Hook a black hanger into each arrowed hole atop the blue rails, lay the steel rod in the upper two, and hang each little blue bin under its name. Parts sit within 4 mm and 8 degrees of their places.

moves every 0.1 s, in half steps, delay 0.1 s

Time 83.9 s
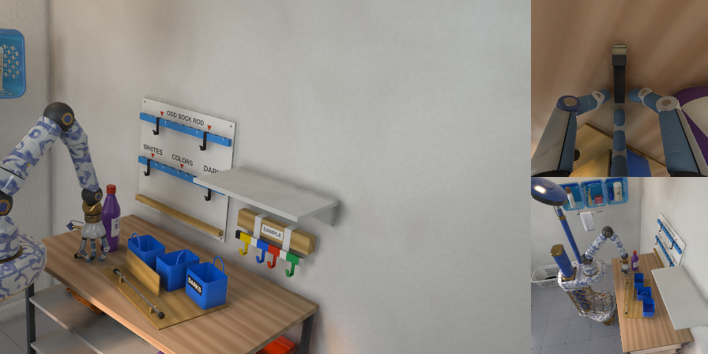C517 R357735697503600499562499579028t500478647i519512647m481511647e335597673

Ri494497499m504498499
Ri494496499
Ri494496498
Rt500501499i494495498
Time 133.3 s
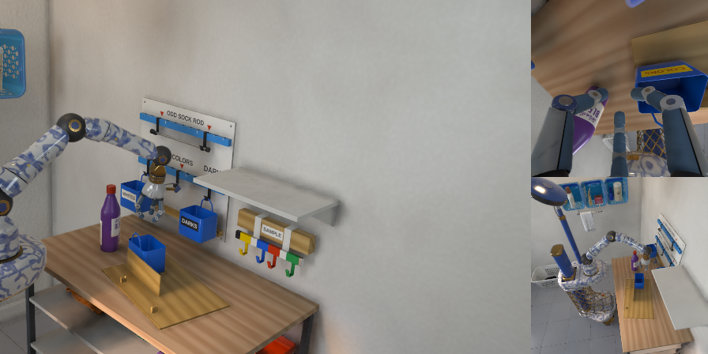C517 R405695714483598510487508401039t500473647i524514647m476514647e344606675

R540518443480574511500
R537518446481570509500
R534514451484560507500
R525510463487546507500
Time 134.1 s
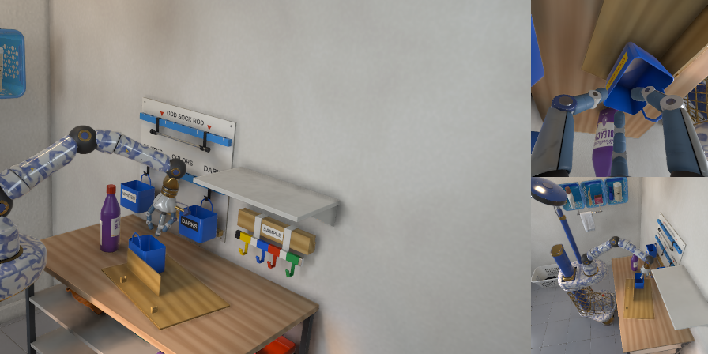C517 R416700697477597505424485437039t500473647i524514647m476514647e354615675

hold
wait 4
R500520503t500505500i496498500m505497500
R500540503500502500500e501520513
R501550504t500505500i496498500m505497500
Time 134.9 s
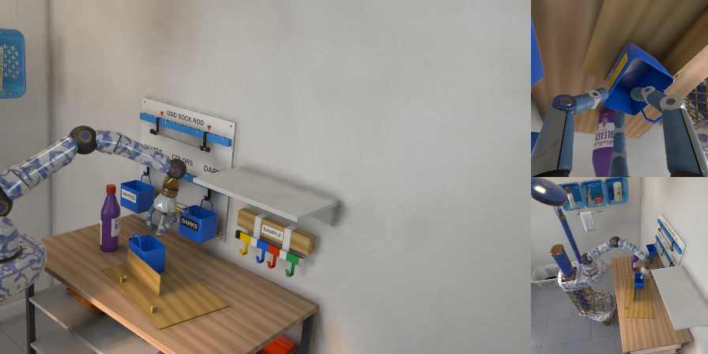C517 R416702697478597505424486437037t500474647i523513647m477513647e355616675

R500550503t500505500i496497500m505497500
R500542503t500505500i496497500m505497500
R501530501t500505500i496497500m505497500
R500514500t500505500i495498500m505497499
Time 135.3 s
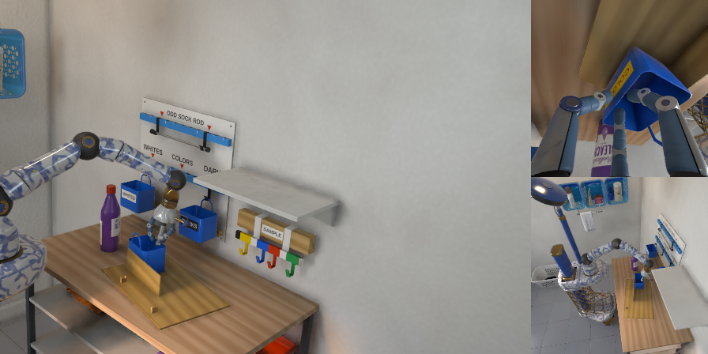C517 R416712698477597505423485437023t500481647i518510647m483510647e356621677

Rt500505500i495498500m505497499
Rt500505500i495498500m505497500
Rt500505500i495497500m504497500
Rt500505500i495497500m505497500
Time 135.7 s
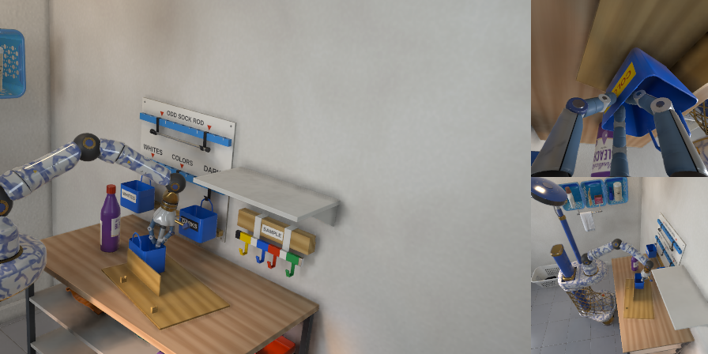C517 R416714698478597505423486437011t500487647i513508647m489507647e357622678

Rt500503500i495497500m505497500
R500500500t500499499i495497499m506497499
Rt500499499i494496499m506496499
Rt500506498i495496497m506496496
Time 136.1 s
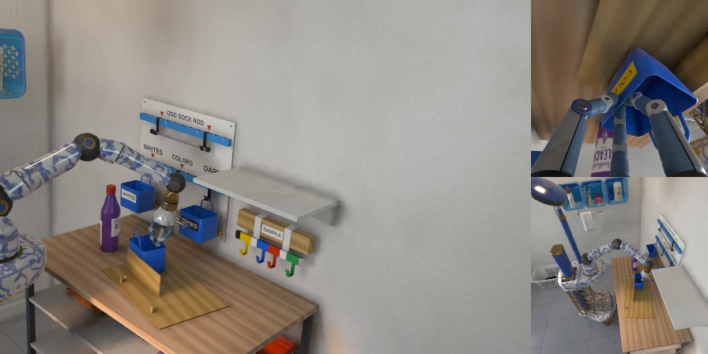C517 R416714698478597505423486437005t500489647i509506648m492505648e357622678

Rt500511496i490494493m511493492
Rt500516493i484491489m516490488
Rt500515492i484490488m516490488
hold
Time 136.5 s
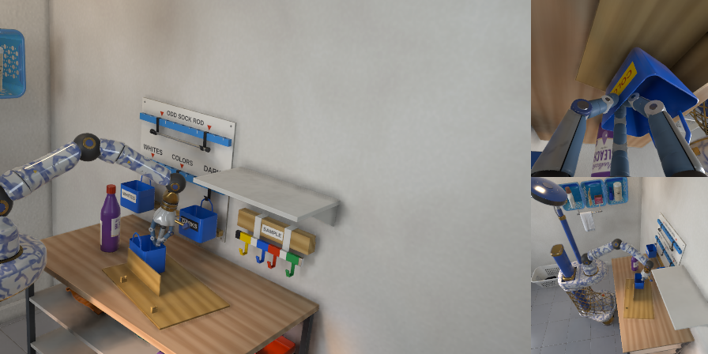C517 R416714698478597505423486437000t500491647i506505647m494505647e357622678

Ri485490489
R500496500
R501482501496500507500
R504464502488500514500
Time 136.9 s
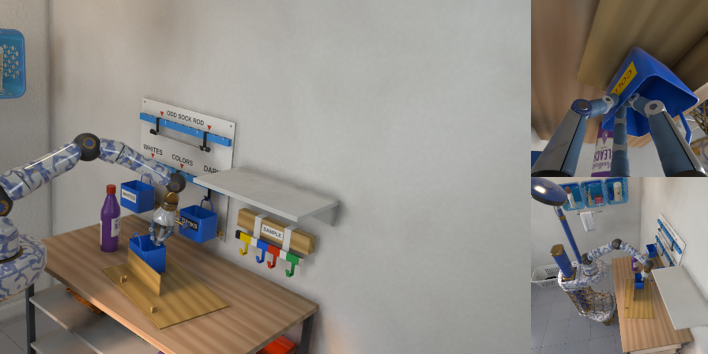C517 R416713698477597505423485437000t500491647i506505646m495505647e357622678

R510450502488500514500
R511440503493500510500
R507424502496496504500
R500410500499494501500
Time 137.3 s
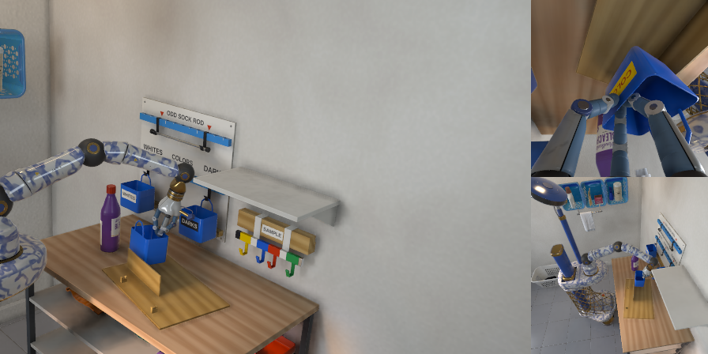C517 R418702698469595498425474438000t500491647i506505646m495505647e361625675

R489394500500488500500
R479388501500480500500
R474400511499460501500
R474418519499442501500
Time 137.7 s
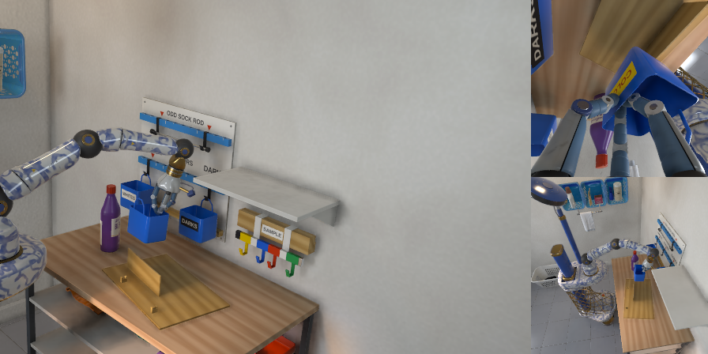C517 R415679699470595494434475429000t500491647i506505646m495505647e358618673

R477440525499430501500
R478454526499426501500
R481466526499426501500
R482472528499424501500
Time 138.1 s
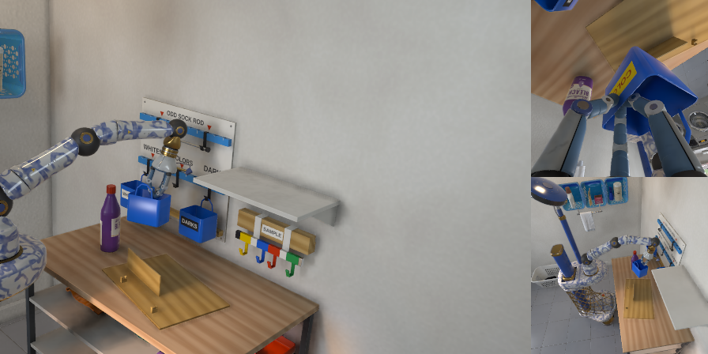C517 R411667704477595480478474406000t500491647i506505646m495505647e356616675

R481474529499424501500
R482476528500424500500
R484480526500426500500
R484484526500426500500
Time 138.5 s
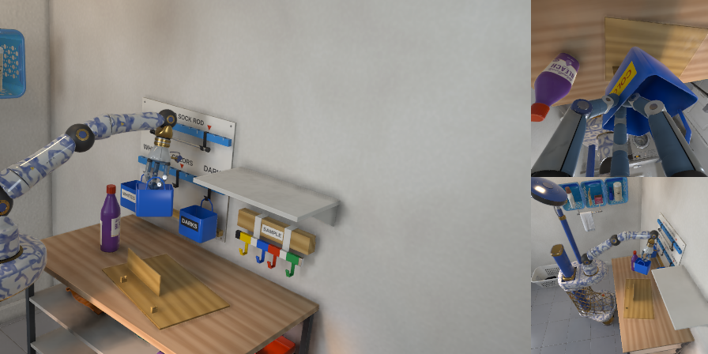C517 R408662709491595471532475409000t500491647i506505646m495505647e350615679

R484486529500424500500
R484488529499424499500
R485490528499424499500
R485494528500424500500e451464497
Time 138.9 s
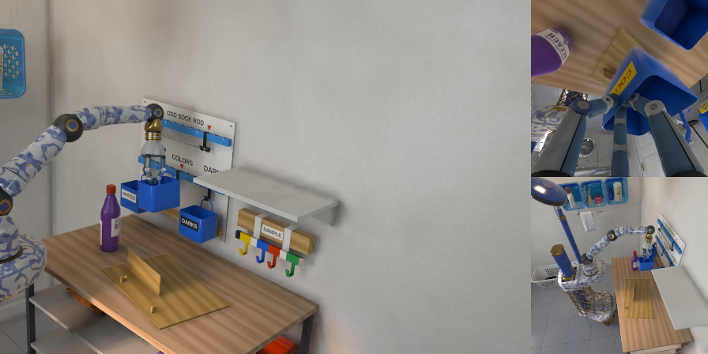C517 R405659716509595470576474440000t500491646i506505646m495505647e340608680

R488498528500424500500e454464492
R486500529500424500500
R486502529500424500500
R489506529500424500500
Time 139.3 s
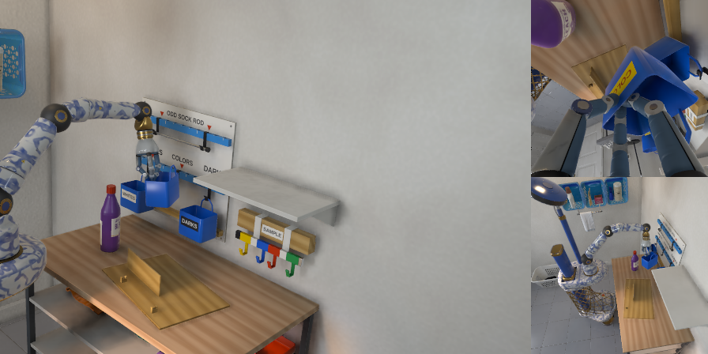C517 R402659722523595480596475491000t500491646i506505646m495505647e330600678

R489510532500424500500
R489514532501426499500
R491524534501426499500
R493536537500428500500
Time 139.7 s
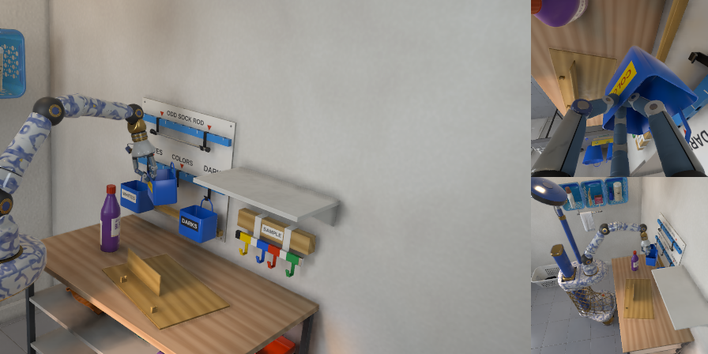C517 R400662729530595495587475543000t500491646i506505646m495505647e327594673

R497560541500444500500
R503580541500460500500
R505580534500476500500
R505568526501488501500
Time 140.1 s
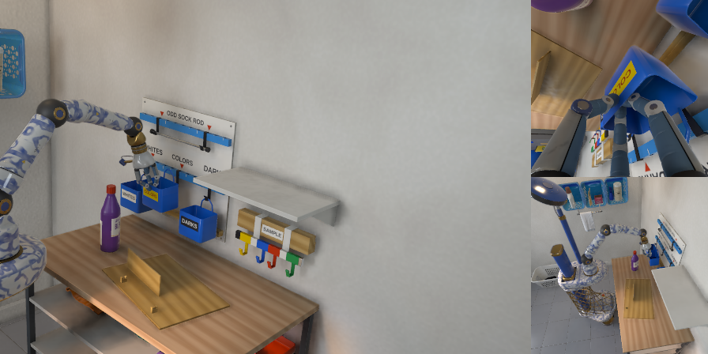C517 R400676738529595506564476573000t500491646i506505646m495505647e329595674

R504550518503494500500
R504532510
R501514504
R500502500500500500500
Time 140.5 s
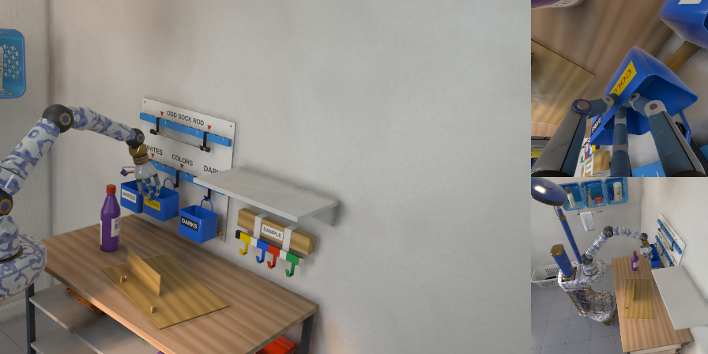C517 R401686742529595508561475575000t500491646i506505646m495505647e332600678

R500500500
hold
hold
hold
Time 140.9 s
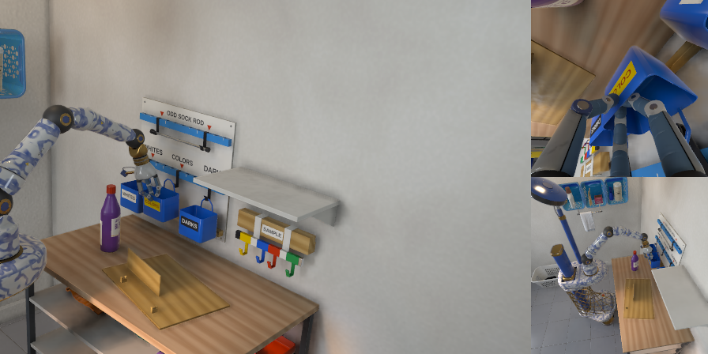C517 R401686742529595508561475575000t500491646i506505646m495505647e332600678

hold
R511498514497500503500
R523498528491498505500
R526506530490498507500
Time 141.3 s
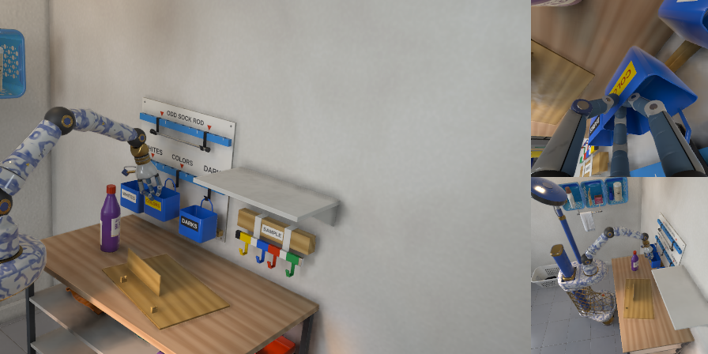C517 R403686744527596506561478576000t500491646i506505646m495505647e333602679

R519514523493500507500
R511520512496500504500
R504526504
R500526500
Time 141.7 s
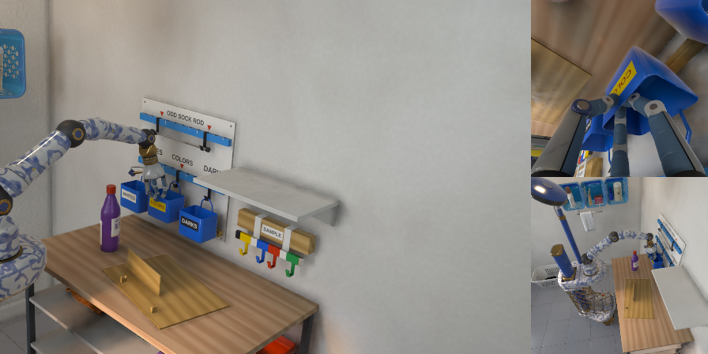C517 R406690748523597501562484577000t500491646i506505646m495505647e340613685

R500520500
R501510499
hold
R499500499
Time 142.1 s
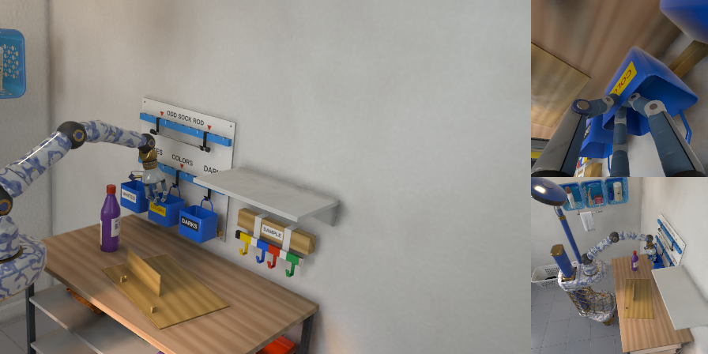C517 R406693748523597501562484577000t500491646i506505646m495505647e340615686

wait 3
Rt500507497i492495495m508494495
Rt500501500i499500500m501500500
Rt500499500i501500500m499500500
R501500501t500498500i501500500m499500500
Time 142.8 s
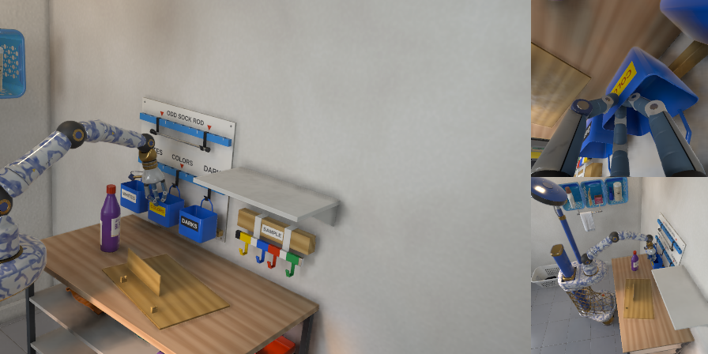C517 R406693748523597502562484577002t500490647i507506647m494506647e340615685

Rt500498499i502500499m498500499
Rt500498499i502501499m498501499
Rt500492500i507504500m491504500
Rt500486500i512506500m486507500
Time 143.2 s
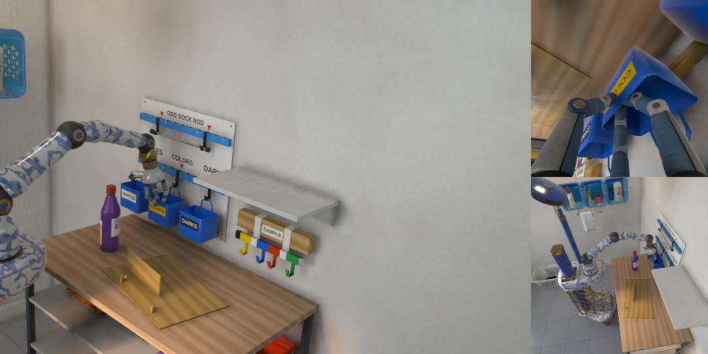C517 R406694748523597502561484577007t500487646i509506646m492507646e340615686

Rt500483500i516508500m483508500
Rt500483500i517509500m483509500
Rt500484500i516509500m484508500
Rt500490500
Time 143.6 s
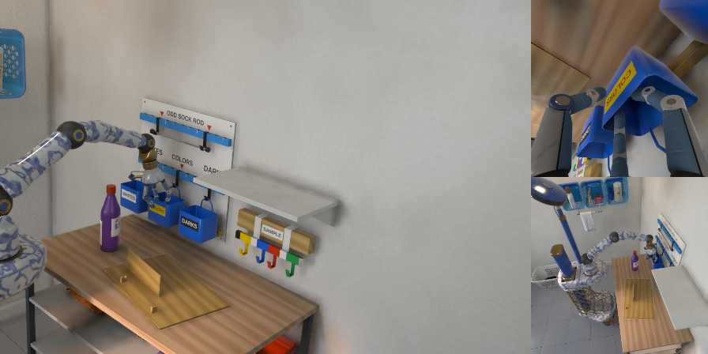C517 R406694748523597502561484577047t500467647i526515646m474516647e340615686

Ri506503500m494503500
Rt500499500
hold
R500498500
R500496500
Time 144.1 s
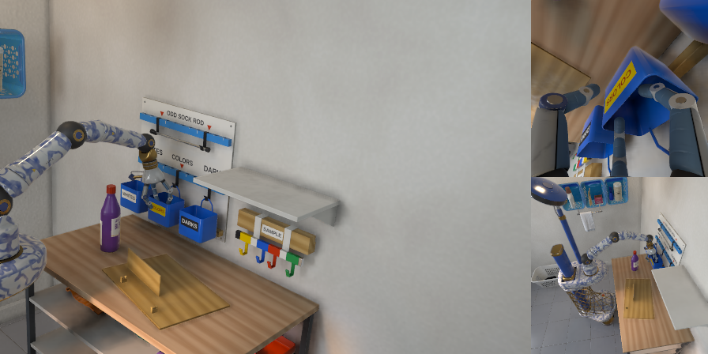C517 R406694748523597502562484577063t500460647i534520646m466520647e340615685

R500494500
R501484499
R501468499
R497452497
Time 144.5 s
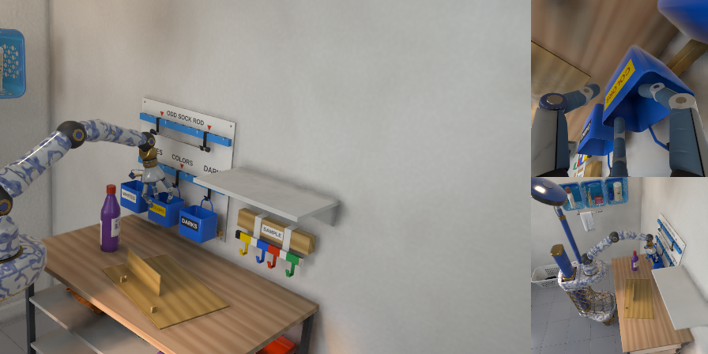C517 R406691748523597502562484577063t500460647i534520646m465520647e340614685

R490444490
R481446477
R469454458
R456468442
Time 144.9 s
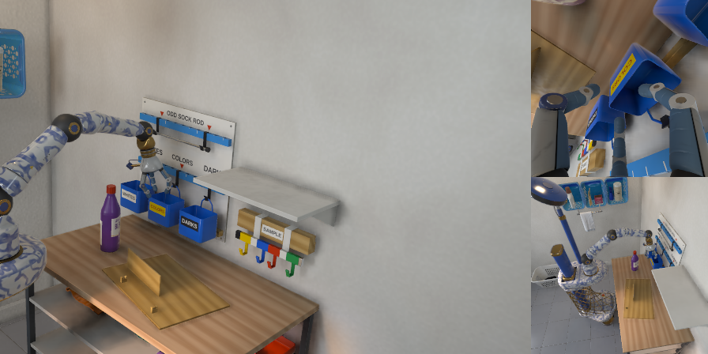C517 R403680744524597502561484577063t500460647i534520646m465520647e338608682

R445484431
R445492431
R451496439
R463498452
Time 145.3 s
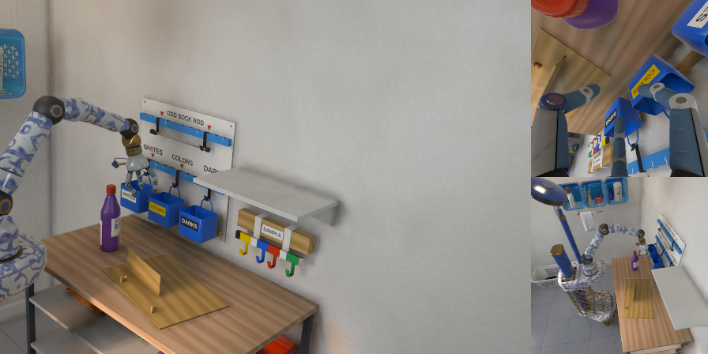C517 R392676730524597502561483577063t500460647i534520646m465520647e328592671

R475498468
R486498483
R493500493
hold
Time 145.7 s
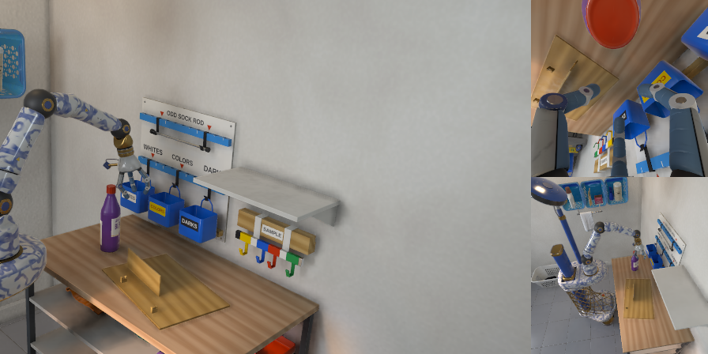C517 R387676724524597502561484577063t500460647i534520646m465520647e323586664

hold
hold
hold
hold
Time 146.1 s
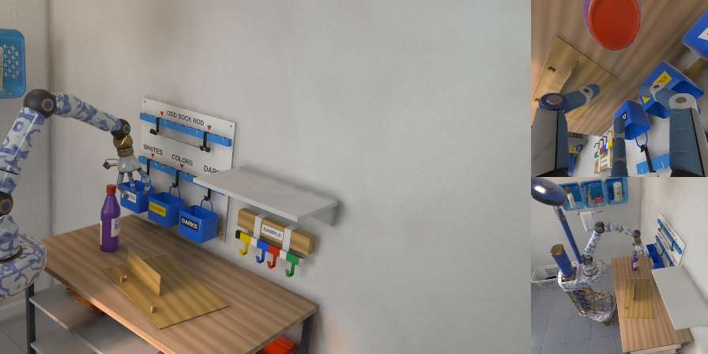C517 R387676724523597502562484577063t500460647i534520646m465520647e323586664

hold
hold
hold
hold
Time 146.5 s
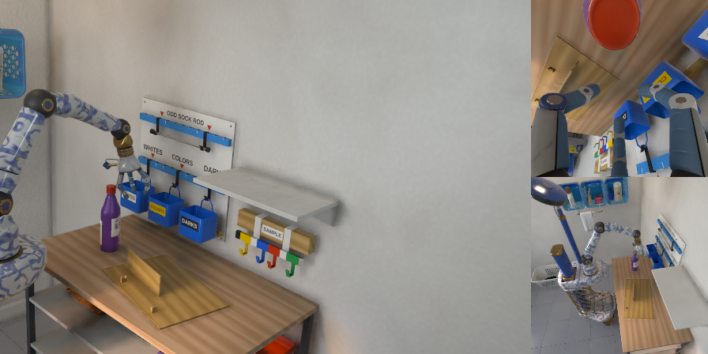C517 R387676724523597501562484577063t500460647i534520646m465520647e323586664

done
